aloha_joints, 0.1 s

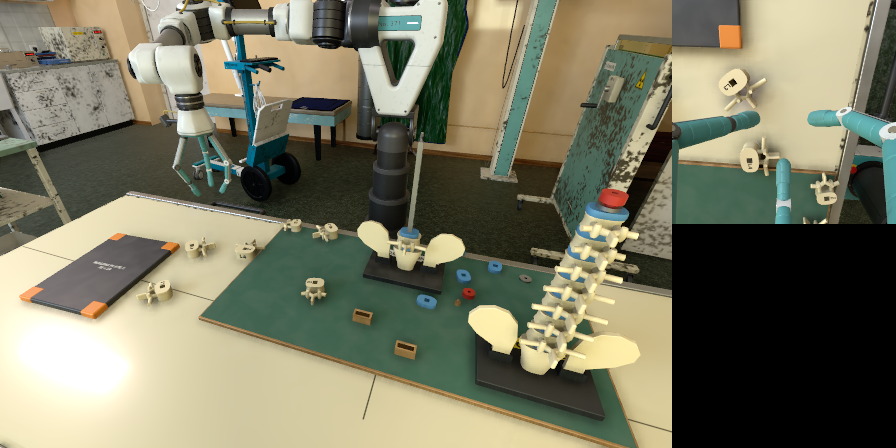R joints 107 79 -118 105 -91 77 50, 426 -399 890, -1 0 -100, -91 41 1, 54, tips 0 -34 199, 29 17 200, -29 16 199. Torso joints 369. Base. Camera 1051 186 1253, -80 -30 -52, -35 94 -1
[1.860, 1.377, -2.063, 1.835, -1.584, 1.340, 0.868, 0.31, 0.000, -0.034, 0.199, 0.029, 0.017, 0.200, -0.029, 0.016, 0.199, 0.369, 0.000, 0.000, 0.000]

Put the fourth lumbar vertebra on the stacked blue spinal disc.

[1.784, 1.207, -2.077, 1.723, -1.517, 1.327, 0.782, 0.31, 0.000, -0.034, 0.199, 0.029, 0.017, 0.200, -0.029, 0.016, 0.199, 0.369, 0.000, -0.001, 0.000]
